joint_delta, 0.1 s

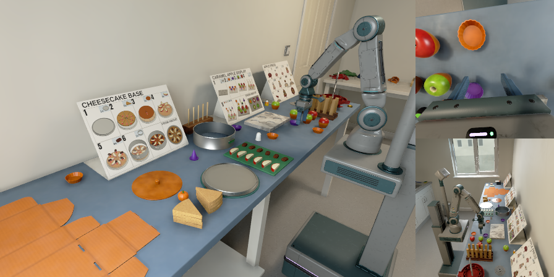R joints -11 11 -20 135 6 35 -13, 390 -44 47, 0 0 -100, 1 100 0, 73. Torso joints 481. Base. Camera -93 1345 544, 59 -69 -42, -75 -66 3

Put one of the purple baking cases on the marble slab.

R500500500500500499500500
